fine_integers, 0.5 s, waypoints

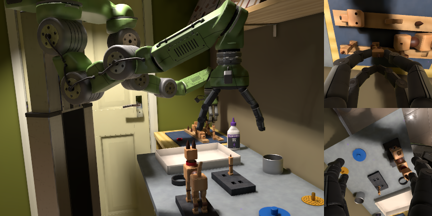R 598 -231 271, 0 0 -100, -99 -14 0, 126, tips 18 -74 147, 18 74 147, -18 74 147, -18 -74 147. L 361 627 97, 0 0 -100, -62 79 0, 17, tips 18 16 147, 18 -17 146, -18 -6 146, -18 4 146. Base. Camera 710 -972 436, -36 92 -16, 93 36 -5
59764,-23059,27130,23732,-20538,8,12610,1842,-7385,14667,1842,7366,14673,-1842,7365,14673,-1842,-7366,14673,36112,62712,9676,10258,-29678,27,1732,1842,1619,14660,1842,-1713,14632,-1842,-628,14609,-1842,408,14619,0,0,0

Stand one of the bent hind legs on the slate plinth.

59753,-23094,27128,23740,-20545,-12,12610,1842,-7381,14668,1842,7362,14674,-1842,7362,14674,-1842,-7362,14674,38287,57175,18623,10255,-29664,43,260,1842,160,14078,1842,469,13651,-1842,1348,13531,-1842,-1668,13442,10,-13,-2
